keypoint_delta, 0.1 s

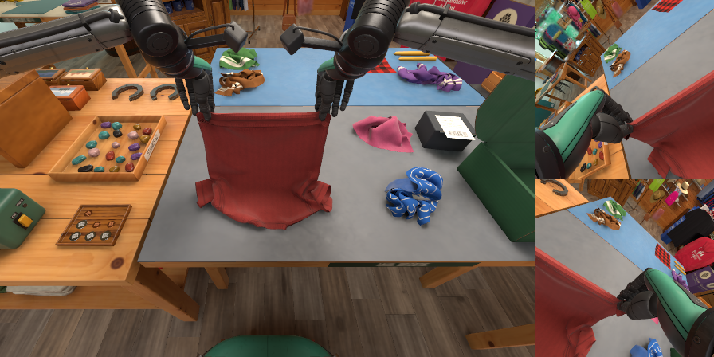R 119 279 424, 0 100 -1, -1 1 100, 0, tips 15 40 125, 22 52 126, 4 50 126, -12 47 122, -27 49 109. L -129 275 423, 0 100 0, 1 0 -100, 0, tips 15 -37 125, 21 -50 126, 4 -48 126, -12 -47 122, -27 -49 109. Base. Head 0 43. Camera 498, 0 76 65, 100 0 0

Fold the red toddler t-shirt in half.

R499510511500501496500501505t506543475i496472486m502488493r500500500l500501500 L500510511500501501500501501t506456475i497526487m502511493r500499500l500499500 B500500500
